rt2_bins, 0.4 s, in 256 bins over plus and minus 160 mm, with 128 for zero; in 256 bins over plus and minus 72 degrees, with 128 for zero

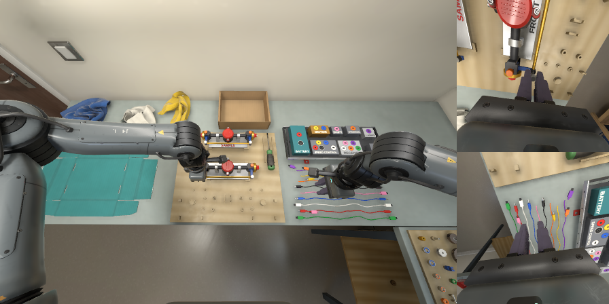R 343 -328 171, 0 0 -100, 100 -1 0, 21. L 411 105 109, 0 0 -100, -100 1 0, 12. Base. Head 0 66. Camera 219 0 764, 41 0 -91, 0 -100 0

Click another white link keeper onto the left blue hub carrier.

0 128 128 128 128 128 128 199 128 128 114 127 129 128 255 128 128 128 128 128
